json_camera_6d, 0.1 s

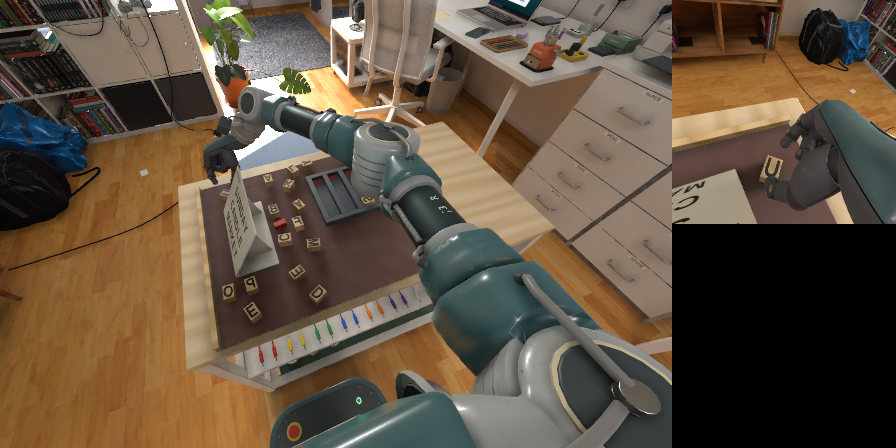R -289 -108 675, -12 84 52, -95 -26 19, 23, tips 15 21 124, 15 73 125, 6 44 74, -10 40 66, -22 39 60. Base. Camera 550, 0 -58 -81
{"arm": {"position": [-0.289, -0.108, 0.675], "rotation": [-0.298, 0.470, -0.831, -0.946, -0.258, 0.194], "gripper": 0.023, "thumb": [0.015, 0.021, 0.124], "index": [0.015, 0.073, 0.125], "middle": [0.006, 0.044, 0.074], "ring": [-0.010, 0.040, 0.066], "little": [-0.022, 0.039, 0.060]}, "base": [0.000, 0.000, 0.000]}

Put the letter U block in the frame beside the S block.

{"arm": {"position": [-0.291, -0.103, 0.674], "rotation": [-0.266, 0.469, -0.842, -0.957, -0.236, 0.171], "gripper": 0.023, "thumb": [0.014, 0.020, 0.124], "index": [0.015, 0.072, 0.125], "middle": [0.006, 0.043, 0.073], "ring": [-0.010, 0.040, 0.066], "little": [-0.021, 0.039, 0.060]}, "base": [0.000, 0.000, 0.000]}
